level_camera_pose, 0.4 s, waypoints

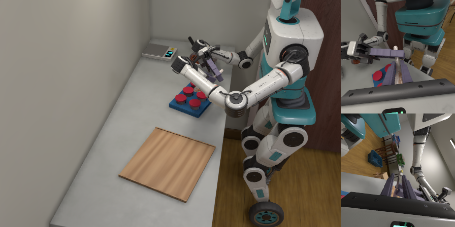R 243 915 1415, 34 12 -93, -37 -90 -25, 27. L 205 920 1408, 61 59 52, 57 12 -81, 18. Base. Camera 1091, 1 63 78, 100 -1 0
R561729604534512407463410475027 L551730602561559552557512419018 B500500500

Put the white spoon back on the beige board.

R555726621 L551730602561559552557512419013
